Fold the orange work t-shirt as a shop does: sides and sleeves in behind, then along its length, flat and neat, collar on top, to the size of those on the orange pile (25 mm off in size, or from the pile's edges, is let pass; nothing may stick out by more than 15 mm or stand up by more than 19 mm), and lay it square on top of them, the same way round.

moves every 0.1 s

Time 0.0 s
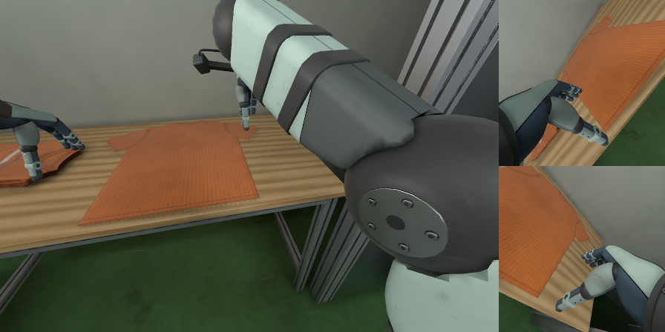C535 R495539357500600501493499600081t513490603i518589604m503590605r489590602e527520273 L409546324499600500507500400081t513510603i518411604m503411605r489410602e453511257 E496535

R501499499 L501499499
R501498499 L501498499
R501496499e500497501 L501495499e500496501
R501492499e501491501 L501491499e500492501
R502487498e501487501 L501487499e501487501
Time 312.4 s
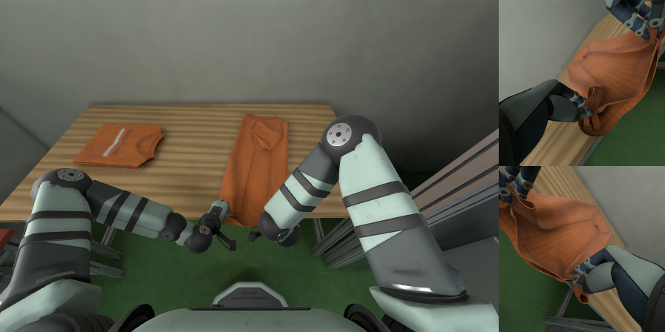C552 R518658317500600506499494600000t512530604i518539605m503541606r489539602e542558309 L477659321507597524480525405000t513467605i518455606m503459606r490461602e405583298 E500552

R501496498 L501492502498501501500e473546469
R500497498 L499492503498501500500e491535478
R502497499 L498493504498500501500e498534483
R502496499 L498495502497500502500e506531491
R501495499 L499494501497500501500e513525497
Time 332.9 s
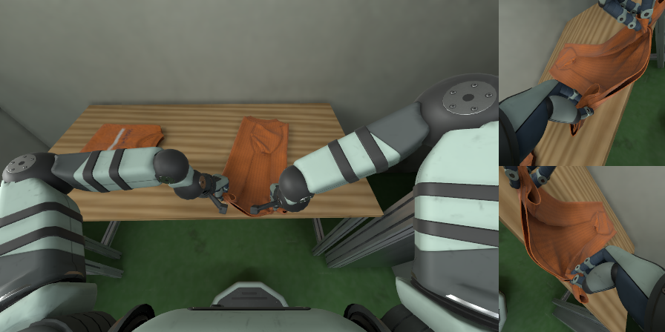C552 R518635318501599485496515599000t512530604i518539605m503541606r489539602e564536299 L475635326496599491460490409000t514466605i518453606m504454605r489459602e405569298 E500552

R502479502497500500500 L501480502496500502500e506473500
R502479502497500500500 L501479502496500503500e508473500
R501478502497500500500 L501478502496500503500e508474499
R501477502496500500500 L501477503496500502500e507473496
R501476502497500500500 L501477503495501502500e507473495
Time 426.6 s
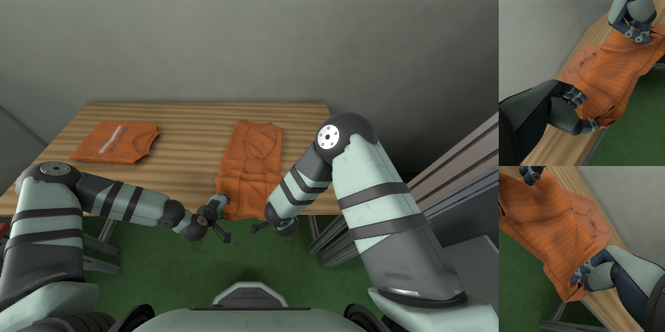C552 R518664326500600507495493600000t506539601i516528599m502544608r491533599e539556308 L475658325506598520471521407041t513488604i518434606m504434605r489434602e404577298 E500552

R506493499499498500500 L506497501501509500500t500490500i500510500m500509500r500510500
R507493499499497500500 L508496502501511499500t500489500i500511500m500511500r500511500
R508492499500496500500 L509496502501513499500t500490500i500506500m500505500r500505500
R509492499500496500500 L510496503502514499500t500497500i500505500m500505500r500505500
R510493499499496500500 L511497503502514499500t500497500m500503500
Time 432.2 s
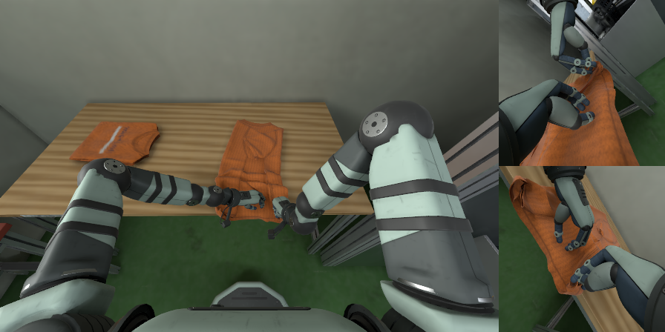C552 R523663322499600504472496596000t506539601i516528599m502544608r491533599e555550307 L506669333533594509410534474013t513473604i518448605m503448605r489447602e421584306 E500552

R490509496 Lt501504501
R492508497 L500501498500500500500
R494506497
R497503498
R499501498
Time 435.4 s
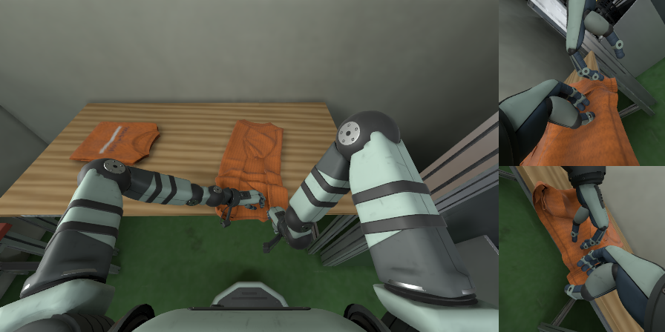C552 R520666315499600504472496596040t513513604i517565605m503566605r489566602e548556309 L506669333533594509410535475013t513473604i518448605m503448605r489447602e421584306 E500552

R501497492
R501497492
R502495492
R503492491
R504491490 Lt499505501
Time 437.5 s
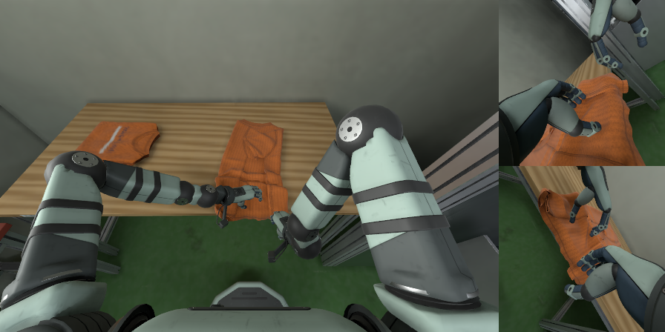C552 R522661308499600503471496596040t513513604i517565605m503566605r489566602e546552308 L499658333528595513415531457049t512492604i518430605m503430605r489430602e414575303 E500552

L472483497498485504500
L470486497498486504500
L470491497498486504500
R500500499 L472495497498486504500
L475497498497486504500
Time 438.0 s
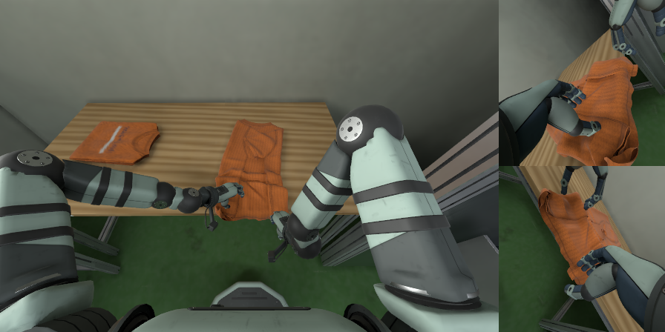C552 R523661308499600503471496596040t513513604i517565605m503566605r489566602e547552308 L483653331517597515428523434049t513492604i518430605m503430605r489430602e403567297 E500552

L478499498496486504500
L478500498495485504500e493493494
L479500498495485504500e495495495
L480501498496487504500e498493497
L483502498496489504500e502493500
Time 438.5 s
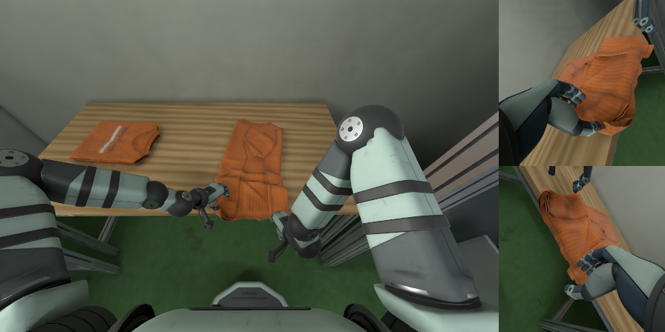C552 R523661308499600503471496596040t513513604i517565605m503566605r489566602e547552308 L471653331508599510447513416049t513492604i518430605m503430605r489430602e400563293 E500552

L487502499497490503500
L491501499498493502500
hold
L499500499500499501500
hold
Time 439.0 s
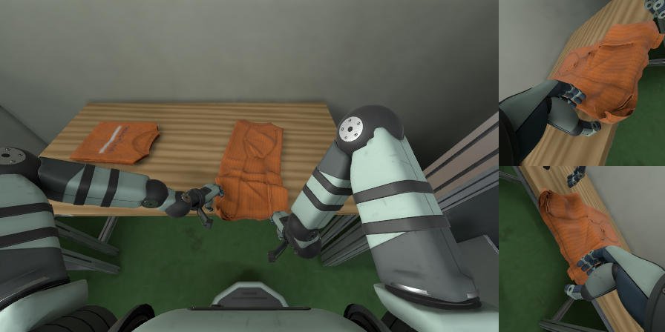C552 R523661308499600503471496596040t513513604i517565605m503566605r489566602e547552308 L467654330504600508454509412049t513492604i518430605m503430605r489430602e400562293 E500552

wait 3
L502500498
hold
hold
L501499499
hold
Li500499500
L503502498499500500500t500503500i500497500m500497500r500497500
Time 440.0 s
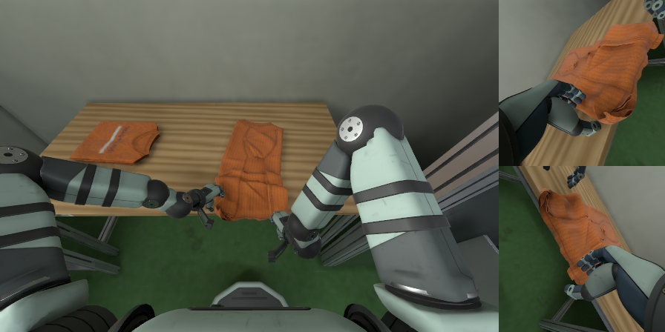C552 R523661308499600503471496596040t513513604i517565605m503566605r489566602e547552308 L467654330504600508454509412049t513492604i518430605m503430605r489430602e400562294 E500552

L505505497499501500500
L508508496
L509510495499501501500
L509512495498502501500
L507513496498502501500
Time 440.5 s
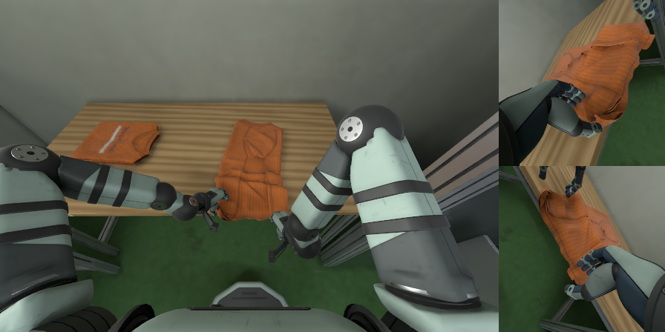C552 R522661308499600503471496596040t513513604i517565605m503566605r489566602e547552308 L471659328503600506452507412054t512494604i518428605m503427605r489427602e405565297 E500552

L504514496
L501513497
L499512498
L500510498
L500509498
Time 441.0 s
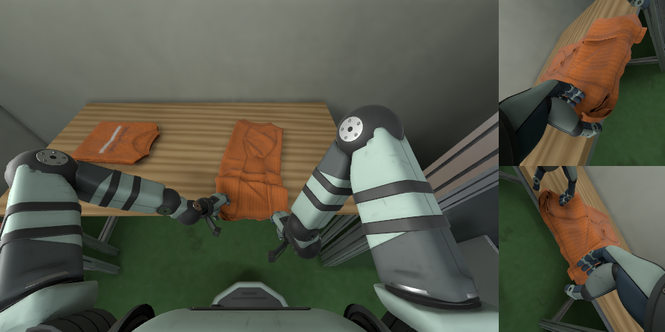C552 R523661308499600504471496596040t513513604i517565605m503566605r489566602e547552308 L472666327503600504451505413054t512494604i518428605m503427605r489427602e406570299 E500552

L499507499
L498504497
L497501494
L496500491
L496499491
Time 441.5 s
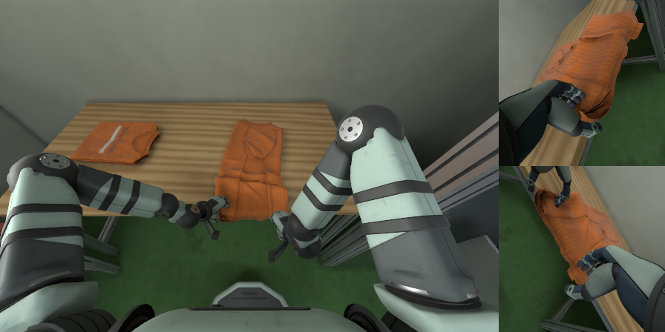C552 R522661308499600503471496596040t513513604i517565605m503566605r489566602e547552308 L470669325503600504451505413054t512494604i518428605m503427605r489427602e405572298 E500552

L496499491
L495500491
L495500491
L496500491e493505495
L496500491
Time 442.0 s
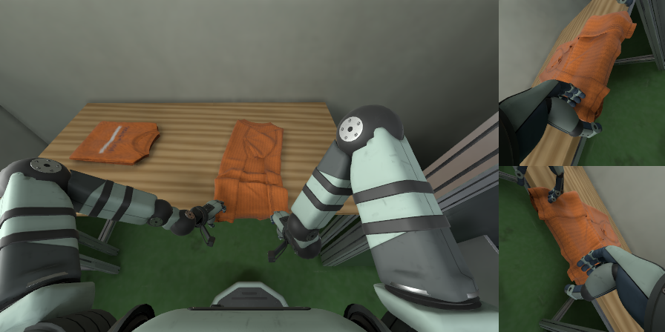C552 R522661308499600503471496596040t513513604i517565605m503566605r489566602e547552308 L468669321503600504451505413054t512494604i518428605m503427605r489427602e401572296 E500552

L496500491
L496500491
L496500491
L495500492
L495499491
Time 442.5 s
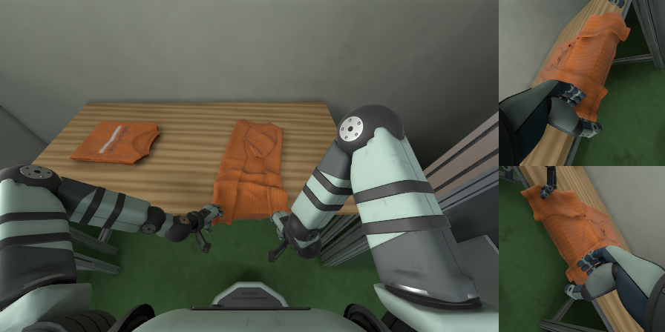C552 R522660308499600503471496596040t513513604i517565605m503566605r489566602e547552308 L465669317503600504451505413054t512494604i518428605m503427605r489427602e398574293 E500552

L496499491
L496500492
L497500494
hold
hold
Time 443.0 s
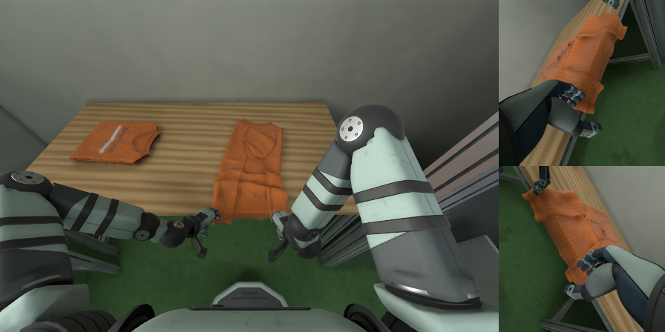C552 R523660308499600503471496596040t513513604i517565605m503566605r489566602e547552308 L463669314503600504451505413054t512494604i518428605m503427605r489427602e395574290 E500552

hold
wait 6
R501499501t500498500i500502500m500502500r500502500 L500494499t500497500i500503500m500503500r500503500
R501498503 L500489499t500491500i500504500m500502500
R502497506499501500500t500498500r500502500 L500485501499500501500t500498500i500501500r500501500
R504497509 L501484503i500501500m500501500r500501500
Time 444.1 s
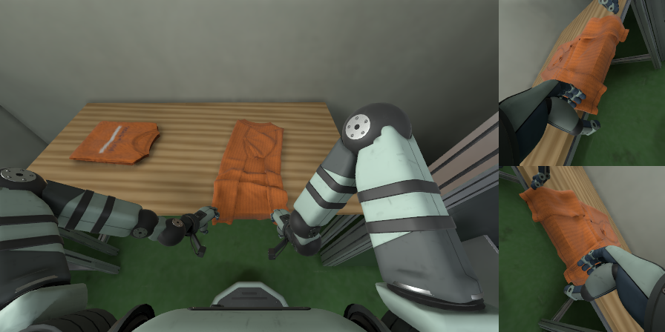C552 R523660310499600503472497596043t513512604i518567605m503568605r489567602e550551308 L463665314503600504451505413047t513489604i518430605m503429605r489429602e395570290 E500552

R504498513498500500500 L503487507499500501500t500502500
R504499517498500499500 L505492512498500502500
R505500522497500499500 L507495521497499502500
R506501526497500500500 L510497529496499502500e523489516
R507500527497500500500 L512498534496499502500e527491517
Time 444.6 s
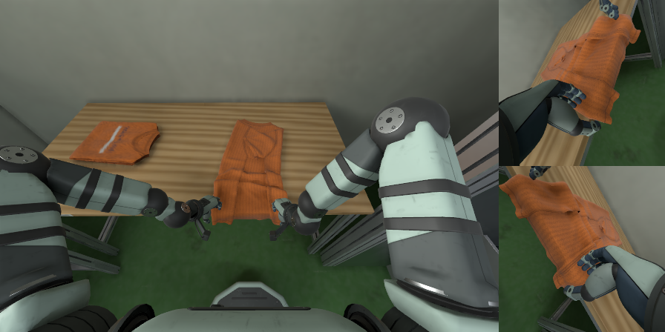C552 R525660321500600498472502596044t513511604i518567605m503568605r489568602e560548306 L465661324500600499452499412048t512491604i518431605m503430605r489430602e403563296 E500552

R506500525497500499500 L513498533497499502500i500499500e528492516
R504501520497500499500 L511498528497499502500e522495512
R503501515497500499500 L508499520497499502500e517499509
R502502508 L504501511
R501503504 L502502505
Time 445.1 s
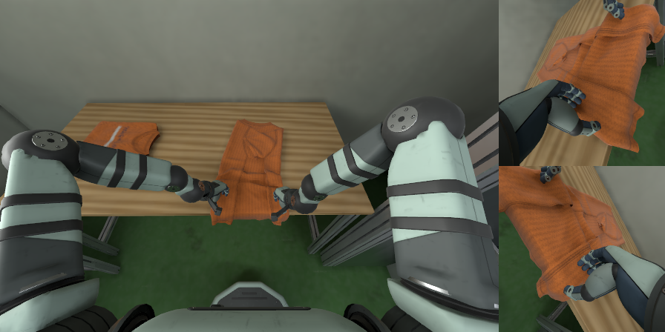C552 R527661331502600493472507596044t513511604i518567605m503568605r489568602e562547305 L470661336497600493454493412049t512491604i518430605m503430605r489430602e413560301 E500552

R500505502 L502504503
R500506501 L502506502
R501507501 L502509502
R501509501 L501511501
R500510500 L500511500
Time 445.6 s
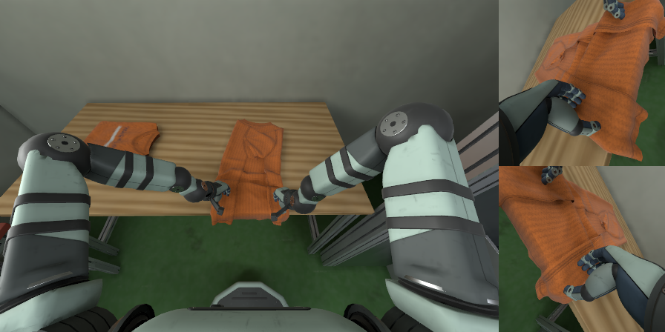C552 R527665332502600493472507596044t513511604i518567605m503568605r489568602e562551307 L471665338497600494454493412049t512491604i518430605m503430605r489430602e415563303 E500552

R500509500 L500511500
R500507499 L500509499
R500505499 L501507499
L501504499
hold
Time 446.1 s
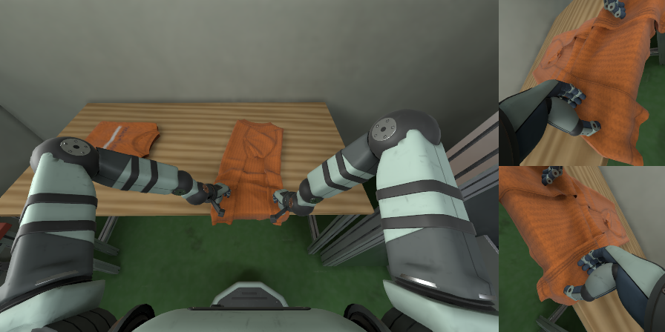C552 R527668333502600494472507596044t513511604i517567605m503568605r489568602e562554308 L471669339497600495454494412047t512491604i517431605m503431605r489430602e416566304 E500552

Li500499500
R501501500
Ri500501500 Lm501498501
hold
Rm501500501 Li500498500
R500501501 L500502500
R500502503 L500502502m501497501
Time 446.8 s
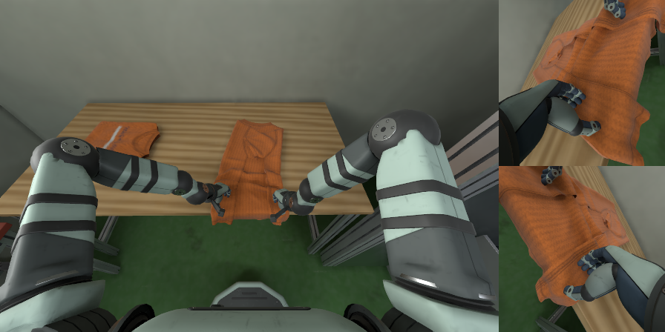C552 R527668333502600494472507596043t513511604i517567605m504566605r489568602e562554309 L471669340497600495454494412047t512491604i517431605m504432605r489430602e416567304 E500552

R501502505 L500502504
R501501506m500502501 L500502507i501498501
R501501507i501502500e503505501 L500502508i501497501m500496501
R501502507m499503501 L500503508
R501502507i500503501m499504501 L500503508i500497500m499496501
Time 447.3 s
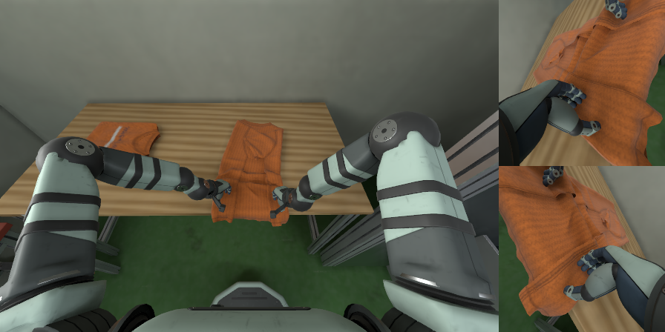C552 R527668337502600494472506596042t513511604i518566605m504565605r489568602e563555309 L471669344497600495454494412048t512491604i518431606m504431605r489430602e417567305 E500552

R501501507 L500503507
R501502507 L500503507i499497500
R501502508i500503500m500504501 L499503507
R501502508 L499503508
R501502507m500504500 L500503508
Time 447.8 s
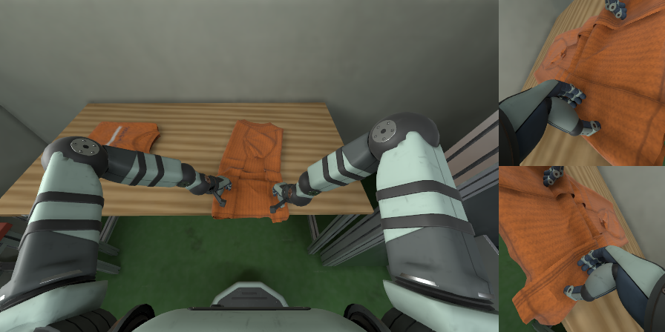C552 R527668341502600494472506596044t513511604i518568606m503567605r489568602e563556309 L471669348497600495453494412049t512491604i518430606m504430605r489430602e419567306 E500552

R501502507 L500503507i500498499
R501502506m500504500 L499503507
R501502505 L499503506m499496500
R501502504 L499503504
Ri500502499 Li500499500m499496501
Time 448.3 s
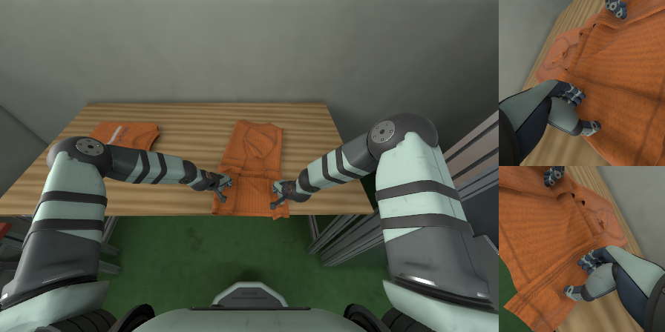C552 R527668344502600494472506596045t513511604i518568606m504569605r489568602e562556309 L471669352497600495454494412049t512491604i518429605m503430605r489430602e420568306 E500552

Rm499503501
Rm499502501
Ri500501500
Li500500501
Ri500500501
R500502500t500502500i500497501m500498501r500498500 Lr500500499
R500502502t500510499i500495500m500498500r500495500
R501502503t501522496i500488498m500494499
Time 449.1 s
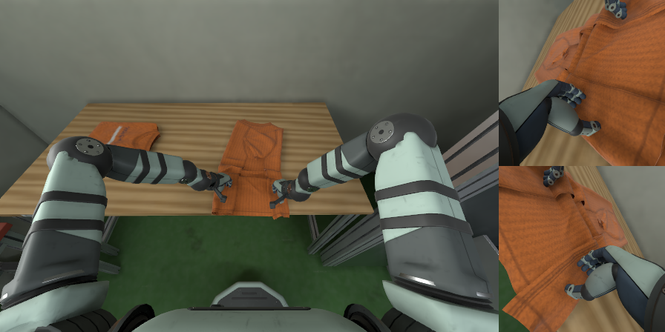C552 R527668345502600494472506596036t513517604i518565605m503565605r489565602e562556309 L471669352497600495453494412049t512491604i518430606m503430605r489430602e420568306 E500552

R501502503t502528492i500484497m500492498r500495500
R501501503t501516496i500489498m500494499r500495500 L499502499r500500501
R500497502500499500500t500502500i500496500m500496500r500493500 L499499498500500500500
R500492500502499500500t499493503i500501501m500498501r500493500 L499494497502500499500m500497501
R500486498502499501500t499492503i500502501 L499486496504501498500e489495495
